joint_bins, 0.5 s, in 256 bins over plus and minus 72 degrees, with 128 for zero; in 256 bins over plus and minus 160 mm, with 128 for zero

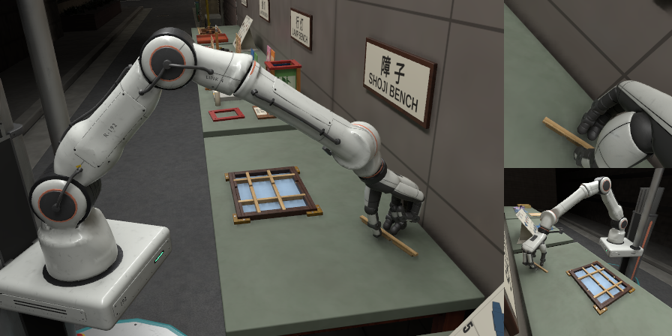R joints -21 37 88 26 30 -56, 700 325 21, -3 1 -100, 73 68 -2, 21, tips 22 45 176, 34 87 178, 9 88 177, -14 57 94, -30 56 85. Torso joints 322. Camera 680 -669 634, -28 87 -42, 96 29 -4

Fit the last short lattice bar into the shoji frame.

128 129 128 129 127 128 21 128 132 129 128 122 128 128 123 128 128 128 128 128 128 128 128
